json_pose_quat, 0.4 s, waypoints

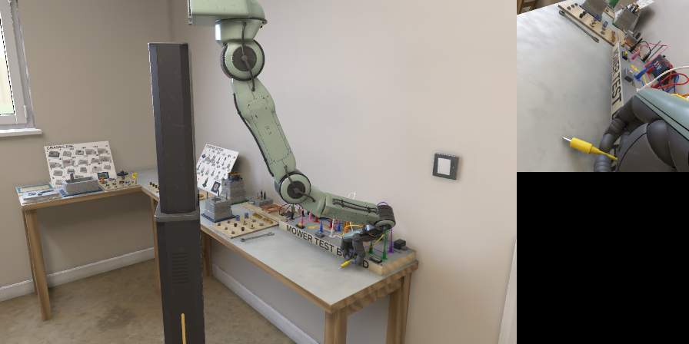R 504 123 7, 1 4 -100, -22 97 4, 0, tips 23 44 129, 25 68 131, 7 51 88, -14 49 80. Base. Camera -58 -1091 671, 16 96 -23, 99 -16 0
{"arm": {"position": [0.504, 0.123, 0.007], "rotation": [0.007, -0.112, 0.993, 0.022], "gripper": 0.000, "thumb": [0.023, 0.044, 0.129], "index": [0.025, 0.068, 0.131], "middle": [0.007, 0.051, 0.088], "ring": [-0.014, 0.049, 0.080]}, "base": [0.000, 0.000, 0.000]}

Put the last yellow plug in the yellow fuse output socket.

{"arm": {"position": [0.505, 0.124, -0.001], "rotation": [-0.005, -0.107, 0.994, -0.001], "thumb": [0.022, 0.049, 0.129], "index": [0.026, 0.060, 0.130], "middle": [0.008, 0.053, 0.090]}}
